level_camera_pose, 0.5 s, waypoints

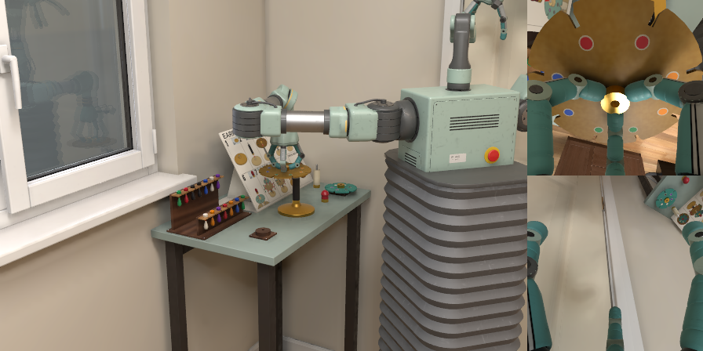R 647 113 1975, -10 91 41, -84 -30 46, 142, tips 0 -82 147, 71 41 147, -71 41 147. L 61 565 1995, 1 100 2, 93 -2 38, 23, tips 0 20 131, 17 -9 131, -16 -9 131. Base. Camera 729, 0 28 96, 100 2 0
R662528744490591541416470546142t500500500i500500500m500500500 L515641749501600502593498538023t500500500i500500500m500500500 B500500500

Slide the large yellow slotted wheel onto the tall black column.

R662528744490591540416470546142 L525644765500600500595500532008t500493496i490505493m509505494
